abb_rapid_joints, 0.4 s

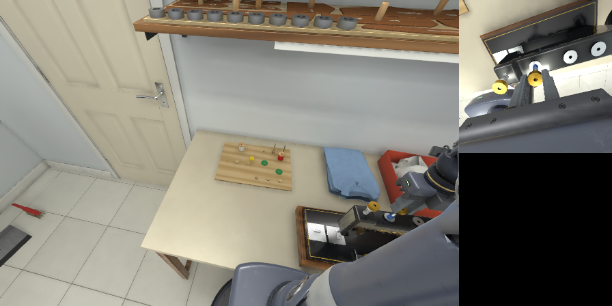R joints 41 12 97 0 71 -43, 326 -231 300, -1 0 -100, 4 -100 0, 24. Torso joints 542. Base. Camera 17 168 766, 65 13 -74, 20 -98 0
MoveAbsJ [40.7,11.7,97.0,-0.4,71.5,-42.7], vmax, fine, tool0;
g_MoveTo 24.3;
Set_torso [542.0];
Set_base [0.0,0.0,0.0];

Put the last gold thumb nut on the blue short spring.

MoveAbsJ [40.7,12.7,98.4,-0.4,69.1,-42.7], vmax, fine, tool0;
g_MoveTo 19.1;
